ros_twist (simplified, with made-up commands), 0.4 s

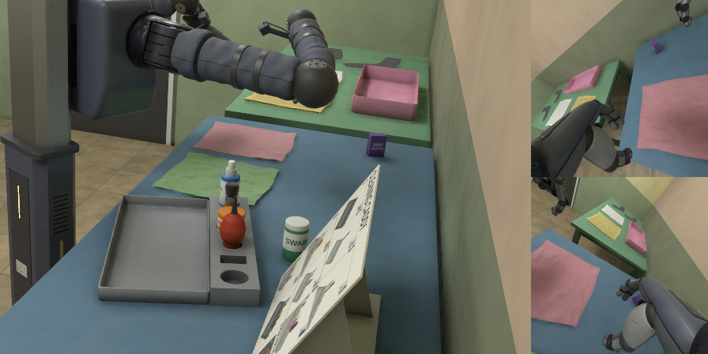R 474 -280 190, 0 0 -100, 95 32 0, 70, tips 15 5 124, 24 89 125, 6 89 125, -10 40 66, -21 39 59. L 506 54 171, 0 0 -100, -91 42 0, 41, tips 15 -18 124, 23 -75 125, 7 -75 126, -10 -40 66, -21 -39 60. Base. Camera -958 -1356 669, 72 59 -37, 66 -75 9

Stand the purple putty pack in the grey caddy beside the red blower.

right_twist: {linear: {x: 0.017, y: -0.008, z: -0.003}, angular: {x: 0.00, y: 0.00, z: -0.07}}
right_gripper: {position: 0.070}
right_thumb: {thumb_x: 0.000, thumb_y: 0.000, thumb_z: 0.000}
right_index: {index_x: 0.000, index_y: 0.000, index_z: 0.000}
right_middle: {middle_x: 0.000, middle_y: 0.000, middle_z: 0.000}
right_ring: {ring_x: 0.000, ring_y: 0.000, ring_z: 0.000}
right_little: {little_x: 0.000, little_y: 0.000, little_z: 0.000}
left_twist: {linear: {x: 0.000, y: 0.000, z: 0.000}, angular: {x: 0.00, y: 0.00, z: 0.00}}
left_gripper: {position: 0.041}
left_thumb: {thumb_x: 0.000, thumb_y: 0.000, thumb_z: 0.000}
left_index: {index_x: 0.000, index_y: 0.000, index_z: 0.000}
left_middle: {middle_x: 0.000, middle_y: 0.000, middle_z: 0.000}
left_ring: {ring_x: 0.000, ring_y: 0.000, ring_z: 0.000}
left_little: {little_x: 0.000, little_y: 0.000, little_z: 0.000}
cmd_vel: {linear: {x: 0.001, y: 0.000}, angular: {z: -0.002}}
